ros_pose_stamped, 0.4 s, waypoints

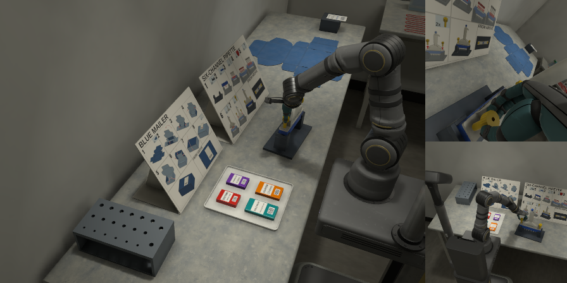R 378 -217 152, 0 0 -100, 13 -99 0, 17, tips 13 25 104, 20 54 105, 5 55 105. Base. Camera 172 974 991, 30 -72 -63, -92 -39 2
pose: {position: {x: 0.3778, y: -0.2169, z: 0.1522}, orientation: {x: 0.998, y: 0.064, z: 0.000, w: 0.001}}
gripper: {position: 0.0169}
thumb: {thumb_x: 0.0127, thumb_y: 0.0252, thumb_z: 0.1040}
index: {index_x: 0.0203, index_y: 0.0543, index_z: 0.1049}
middle: {middle_x: 0.0051, middle_y: 0.0550, middle_z: 0.1046}
base: {forward: 0.0000, left: 0.0000, turn_left: 0.000}

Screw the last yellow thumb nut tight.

pose: {position: {x: 0.3781, y: -0.2171, z: 0.1521}, orientation: {x: 0.901, y: -0.434, z: 0.001, w: 0.001}}
gripper: {position: 0.0019}
thumb: {thumb_x: 0.0154, thumb_y: 0.0465, thumb_z: 0.0962}
index: {index_x: 0.0183, index_y: 0.0437, index_z: 0.1016}
middle: {middle_x: 0.0045, middle_y: 0.0444, middle_z: 0.1007}
base: {forward: 0.0001, left: 0.0002, turn_left: 0.000}
